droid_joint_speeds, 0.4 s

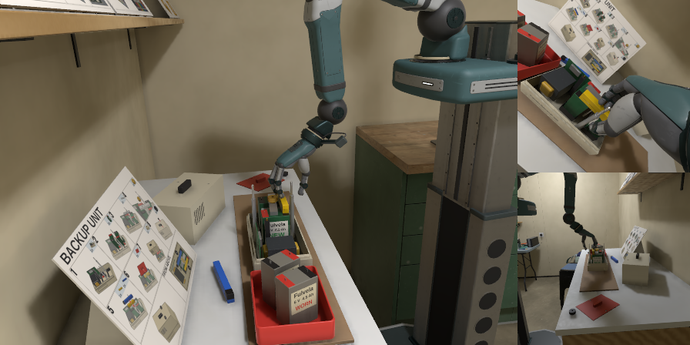R joints -2 58 129 -47 3, 485 31 154, 4 3 -100, 100 -1 4, 38, tips 15 20 125, 22 74 126, 4 73 125. Torso joints 952. Camera 785 1007 587, -20 -92 -35, -97 23 -5

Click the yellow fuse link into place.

[0.00, -0.03, 0.01, 0.01, 0.00, 0.60, 0.000, 0.000, 0.000, -0.002, -0.004, -0.001, 0.002, -0.005, -0.001, 0.001]
